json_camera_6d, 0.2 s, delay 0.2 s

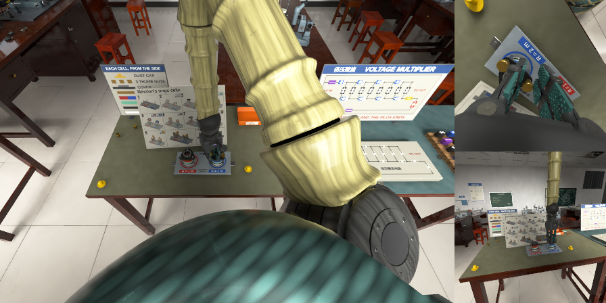R -64 23 912, 1 59 80, -88 39 -28, 24. Base. Head -38 54. Camera 833, 0 -59 -81
{"arm": {"position": [-0.064, 0.023, 0.912], "rotation": [0.476, 0.705, -0.525, -0.879, 0.387, -0.278], "gripper": 0.024}, "base": [0.000, 0.000, 0.000], "head": [-0.663, 0.937]}

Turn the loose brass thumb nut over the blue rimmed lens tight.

{"arm": {"position": [-0.084, -0.010, 0.938], "rotation": [0.475, 0.704, -0.528, -0.880, 0.384, -0.279], "gripper": 0.023}, "base": [0.000, 0.000, 0.001], "head": [-0.663, 0.936]}
